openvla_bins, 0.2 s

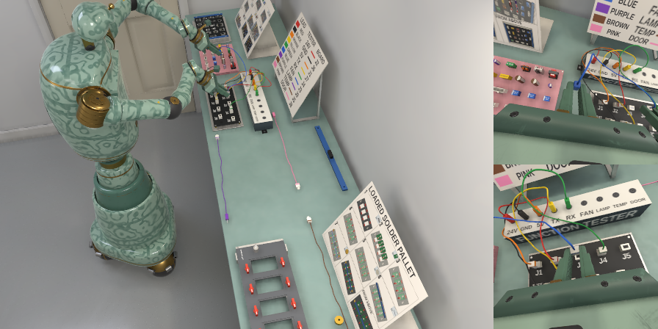R -95 -334 2182, 71 39 58, 17 71 -69, 15. L -139 -548 2279, 71 38 59, 18 72 -67, 11. Base. Camera 1448, -5 -68 -73

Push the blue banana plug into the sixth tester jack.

128 136 137 128 128 128 0 128 128 128 128 128 128 0 128 128 128
